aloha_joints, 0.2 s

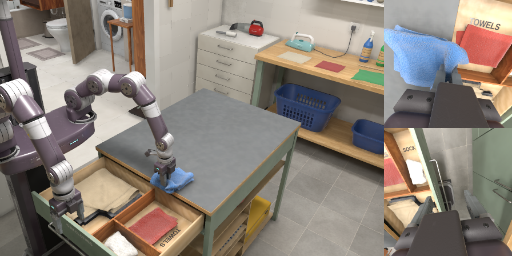R joints -2 31 18 101 0 31 2, 452 -177 980, 0 0 -100, 0 -100 0, 78. L joints 14 52 17 86 -3 24 -11, 481 295 873, 0 2 -100, 0 -100 -2, 17. Torso joints 781. Base. Camera 1283 -610 1911, -51 69 -52, 79 61 4
[0.239, 0.902, 0.297, 1.508, -0.046, 0.425, -0.192, 0.18, -0.033, 0.539, 0.307, 1.761, -0.005, 0.537, 0.038, 0.83, 0.781, 0.000, 0.000, 0.000]

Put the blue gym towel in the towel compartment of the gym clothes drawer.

[0.270, 0.918, 0.291, 1.491, -0.025, 0.437, -0.244, 0.09, -0.034, 0.539, 0.305, 1.759, -0.006, 0.539, 0.040, 0.83, 0.780, 0.000, 0.000, 0.000]
